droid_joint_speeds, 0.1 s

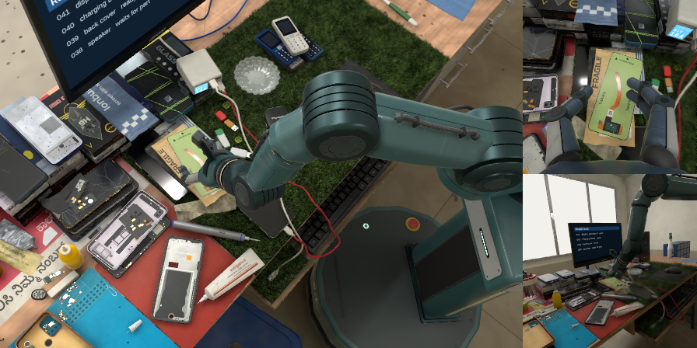R joints -8 12 66 102 58 -40 67, 614 -132 76, 46 -58 -67, -71 -70 12, 44, tips 0 -30 123, 10 28 123, -10 29 123. Torso joints 728. Camera 601 328 955, -12 -43 -89, -99 7 10

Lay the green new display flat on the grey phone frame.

[-0.05, 0.09, -0.03, -0.22, 0.76, -0.01, -0.42, 0.32, 0.000, 0.000, 0.000, 0.000, 0.000, 0.000, 0.000, 0.000, 0.000, 0.000]
